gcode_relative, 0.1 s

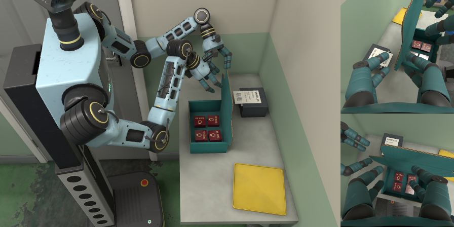R 500 55 259, 58 3 -81, 4 -100 0, 57, tips 19 -36 131, 19 37 131, -19 36 132, -19 -39 132. L 565 154 228, 22 -69 -69, -97 -20 -10, 32, tips 19 24 131, 19 -25 131, -19 -25 131, -19 24 131. Base. Camera 235 -720 1051, 7 63 -77, 98 -17 -5

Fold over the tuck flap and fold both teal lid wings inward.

T1 G91 G1 X4.3 Y3.1 Z10.2 A0.2 B-0.4 C0.9 S47.4
T1 M100 (thumb) 0.0 1.0 0.0
T1 M100 (index) 0.0 -1.0 0.0
T1 M100 (middle) 0.0 -1.2 0.2
T2 G91 G1 X2.2 Y-0.5 Z-0.1 A0.2 B-1.4 C-1.8 S21.5
T2 M100 (thumb) 0.0 -5.5 -2.0
T2 M100 (index) 0.0 6.4 -2.5
T2 M100 (middle) 0.0 6.4 -2.5
T2 M100 (ring) 0.0 -6.6 -2.5
